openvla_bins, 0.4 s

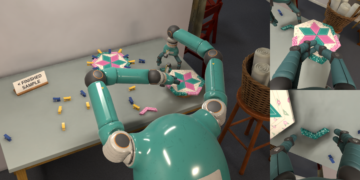R 198 -143 2167, -5 74 67, -89 -33 30, 103, tips 0 -61 146, 12 59 147, -12 59 147. L 211 -51 1960, 53 5 85, 79 35 -51, 0, tips 0 6 145, 12 -2 146, -12 -3 146. Base. Camera 2182, 5 -74 -67

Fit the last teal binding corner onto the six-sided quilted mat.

130 145 142 127 126 127 208 128 128 128 128 128 128 128 128 128 128 128 128 128 128 128 0 128 128 128 128 128 128 128 128 128 128 128 128
